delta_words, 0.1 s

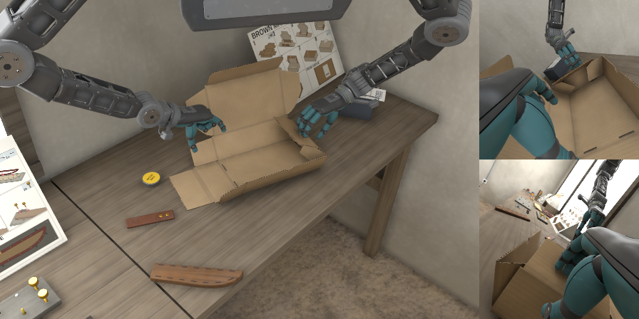R 231 872 1154, -40 88 -25, -76 -47 -45, 52, tips 15 13 124, 21 80 126, 5 80 126, -12 81 121. L -77 813 1052, 28 94 19, -80 34 -50, 57, tips 15 2 125, 15 -96 125, 6 -43 74, -10 -40 66. Base. Camera 966, 1 65 76, 100 -1 0

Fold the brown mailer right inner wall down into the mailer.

R down 1 near 1 tipaway 0 close 1t500499500i500500500m500499500r500500500 L near 1 open 1t500500500i501498500m500500505r500501502
